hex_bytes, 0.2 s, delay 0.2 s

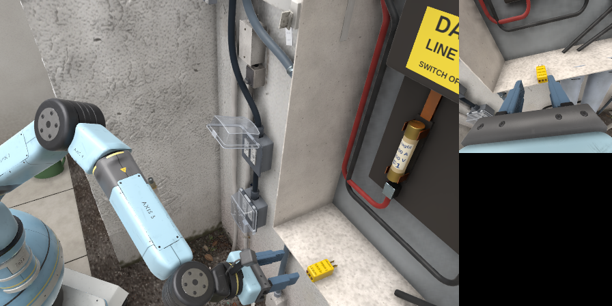R 118 666 405, 87 30 38, 40 0 -92, 49. Camera 1748, 0 65 76, 100 0 0

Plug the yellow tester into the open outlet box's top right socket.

7F381A8258008008007A8
